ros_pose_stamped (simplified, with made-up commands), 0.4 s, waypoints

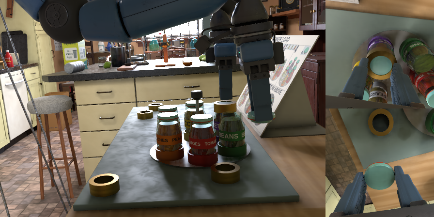R 654 -271 149, 10 -1 -100, 10 100 0, 47. L 625 -28 141, 0 0 -100, -9 -100 0, 38. Base. Camera 511 -881 290, -5 98 -20, 100 4 -7
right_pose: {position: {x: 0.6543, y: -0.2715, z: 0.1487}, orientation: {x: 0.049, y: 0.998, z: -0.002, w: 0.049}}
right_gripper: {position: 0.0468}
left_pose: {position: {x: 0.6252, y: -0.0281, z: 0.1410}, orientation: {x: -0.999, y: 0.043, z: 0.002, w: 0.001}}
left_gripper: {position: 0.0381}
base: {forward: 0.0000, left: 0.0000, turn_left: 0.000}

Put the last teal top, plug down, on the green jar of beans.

right_pose: {position: {x: 0.6373, y: -0.1751, z: 0.1508}, orientation: {x: -0.037, y: 0.998, z: 0.003, w: 0.050}}
right_gripper: {position: 0.0419}
left_pose: {position: {x: 0.6076, y: 0.0411, z: 0.1527}, orientation: {x: -0.945, y: -0.326, z: 0.001, w: 0.002}}
left_gripper: {position: 0.0752}
base: {forward: -0.0007, left: 0.0001, turn_left: 0.000}
